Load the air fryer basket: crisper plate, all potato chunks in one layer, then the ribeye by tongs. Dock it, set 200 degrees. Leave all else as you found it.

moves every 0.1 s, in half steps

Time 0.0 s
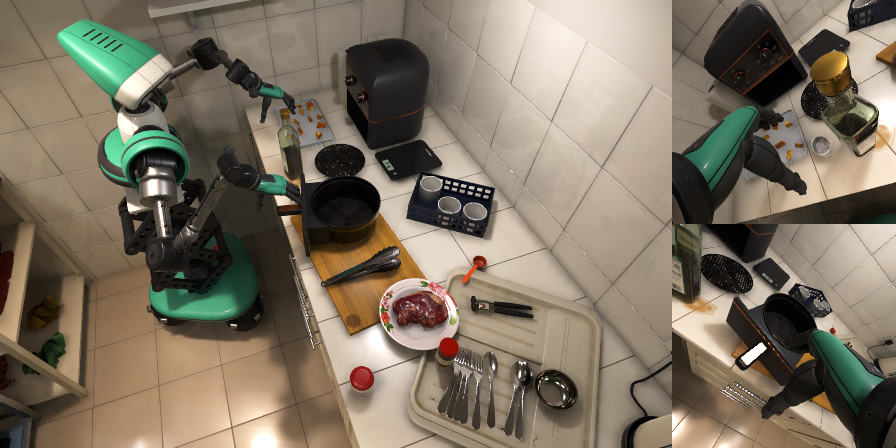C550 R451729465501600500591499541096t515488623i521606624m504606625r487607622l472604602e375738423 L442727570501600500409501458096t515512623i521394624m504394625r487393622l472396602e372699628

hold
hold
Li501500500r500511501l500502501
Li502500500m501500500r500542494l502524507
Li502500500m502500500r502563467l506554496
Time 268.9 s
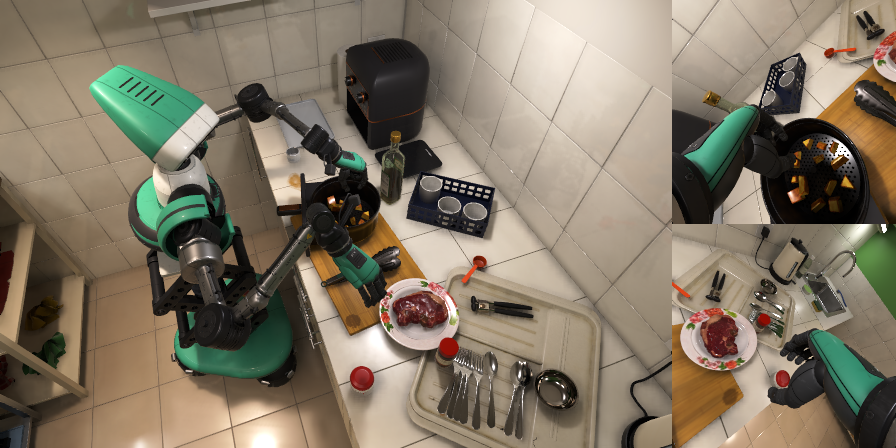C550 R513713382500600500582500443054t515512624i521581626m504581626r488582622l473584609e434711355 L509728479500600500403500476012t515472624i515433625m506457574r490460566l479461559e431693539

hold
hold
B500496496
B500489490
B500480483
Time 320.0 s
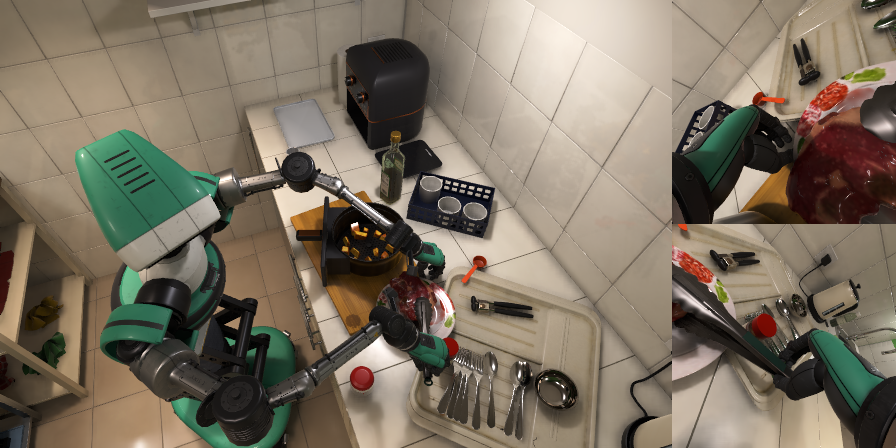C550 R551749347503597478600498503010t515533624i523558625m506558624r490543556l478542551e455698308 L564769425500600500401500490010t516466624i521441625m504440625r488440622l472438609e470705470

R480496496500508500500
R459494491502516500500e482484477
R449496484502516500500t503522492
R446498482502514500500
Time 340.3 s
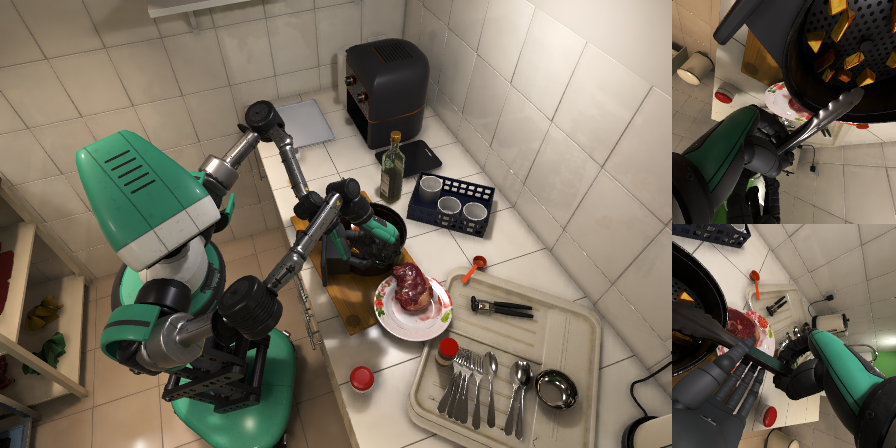C550 R524718405494592461600508503011t516533624i523560625m507558624r490543556l478542551e457677349 L524728419599510493512417554018t514468623i521435625m504436625r488436621l472437609e443688507

R499500508474500500500e504516548 L500514494472500500500
R499500508474500500500t501516495i498487496e506524544 L500510496474500500500
R499500508478500502500t501515496e505524540 L500508498478500502500
R498498506484500501500t501517494i498486495m499494498 L500504498484500501500
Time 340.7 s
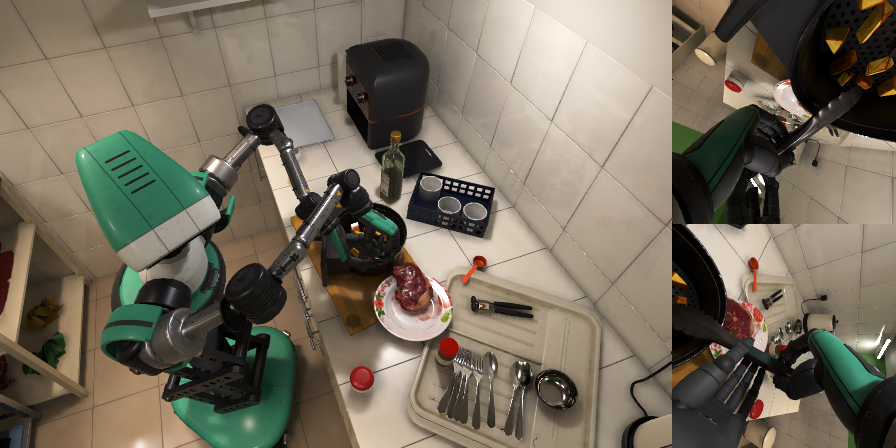C550 R524718406493585448600509502012t516533624i523560626m507558624r490543556l478542551e457681358 L524730419599509491512427567018t514469624i521435625m504436625r488436621l472438610e442694510

R498500502490500501500t501520493i498485494m499493498
Rt501523492i498484494m499492497 L500500500496500498500
hold
L500500500500500500500
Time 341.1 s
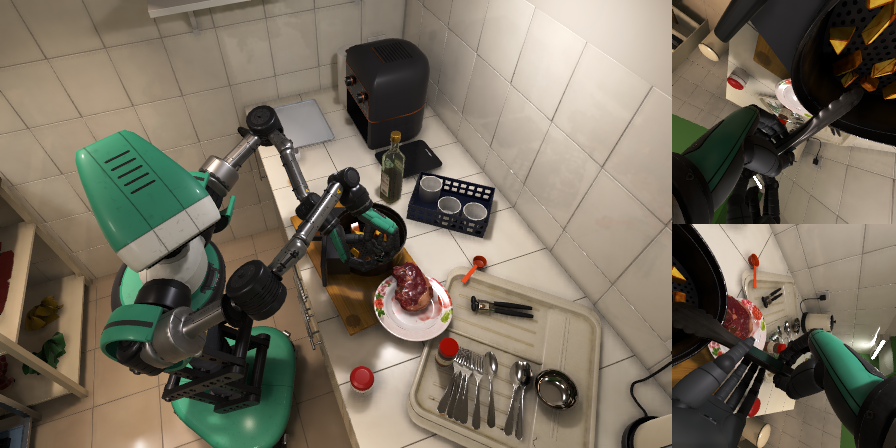C550 R524718406493582444600509501011t515533624i522560626m506558625r490543556l478542551e457682361 L524730418599508491512429570018t514469624i521435625m504436625r488436621l472438610e442695511

Ri499484493
hold
R500496496502500500500 L500496498t502487496i500507498m500506498r500501500
R499480486508498499500e504496470 L499476492508500499500t501496499i500502499m500502499
R498462472516498499500e504488448 L499454482516500499500t500501500i500499500m500499500r500499500l500499500
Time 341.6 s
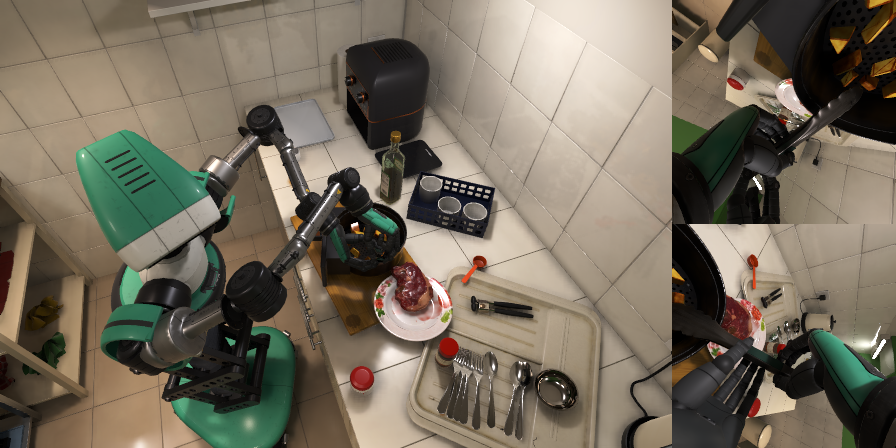C550 R524716405494584446600509502011t516533624i524560625m506558625r490543556l478542551e458681358 L524729418599508491512428568019t515469624i521435625m504436625r488436621l472438610e442694510

R494458446526502500500 L497444464524502500500t500501500i500499500m500499500l500498500
R490464427530504500500 L494448446530504500500t500502500i500498500m500498500r500498500l500497500e527434438
R489478411534504499500 L492460430534504497500t500501500i500498500m500498500r500498500l500497500e532430421
R488492405532506499500 L494472422532504497500t500505500i500495500m500495500r500494500l500493500e535440411
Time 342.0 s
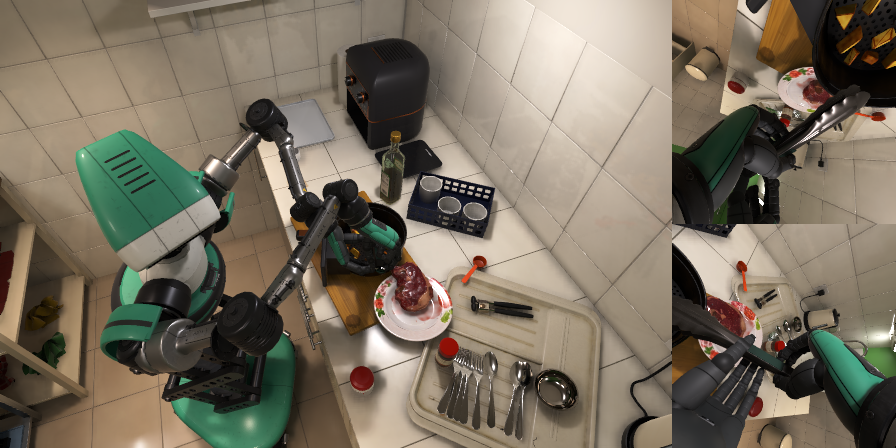C550 R522709392494593464600507501011t516533624i524560625m506558625r490543556l478542551e457679337 L522718408599509490513415552027t514473624i521431625m504432626r488432621l472434610e447680498

R488506405528506500500 L491486418528506500500t501512500i500488500m500489499r500493500l500487500e533454409
R487514411522506500500 L492498422522506498500t502519500i500482500m501487499r500485500l500485500e529466415
R488514429516504501500 L493504438516504499500t502517499i500483499m501485498r500486500l501489499
R492508450510504501500t502520492i496485494m499493497 L494504454510504499500t501510499i500491499m500491499r500488499l500493499
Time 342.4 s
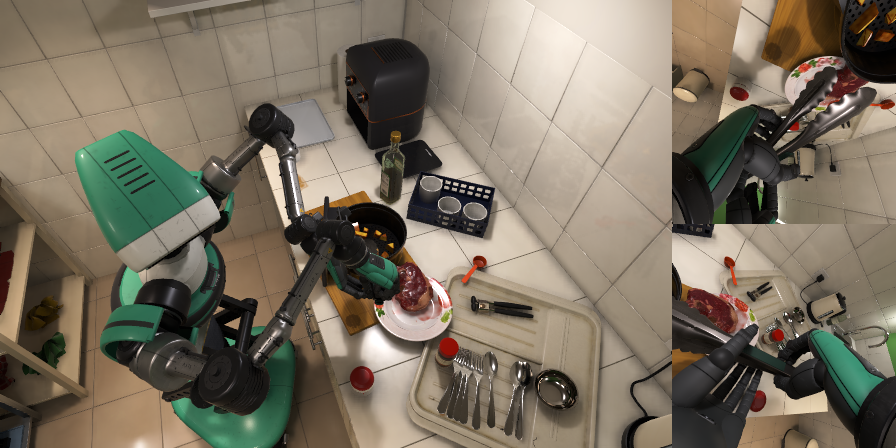C550 R520712374494598481600506499010t513533624i524558625m506558625r490543556l478542551e453683314 L521717391599510489514408536062t515491624i521412625m504417625r488418622l473419610e454673481

R496506476504502502500t503518493i497487495m500494497 L494504476t500499500i500502500m500498500r500497500l500495500
Rt504515495i498489496m500495498 L494500494i500505501m500503501r500502500
R500498502t504517494i498488495m500494497 L478496506t500496501i500506501l500499500
Rt505520493i497486495m499493497 L456494507i500505501m500502501
